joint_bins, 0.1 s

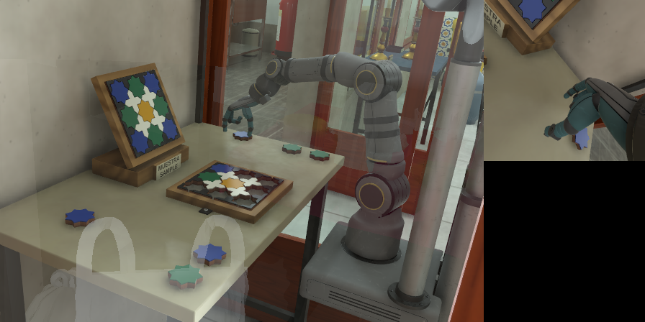R joints 16 7 -6 98 24 44 -39, 513 -116 60, 0 1 -100, 100 8 0, 43, tips 13 1 104, 13 77 105, 5 37 62. Torso joints 338. Base. Camera -100 1164 533, 39 -84 -37, -89 -45 8

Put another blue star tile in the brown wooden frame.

133 139 125 116 131 130 127 139 128 128 128 128 128 128 128 128 128 128 128 128 128
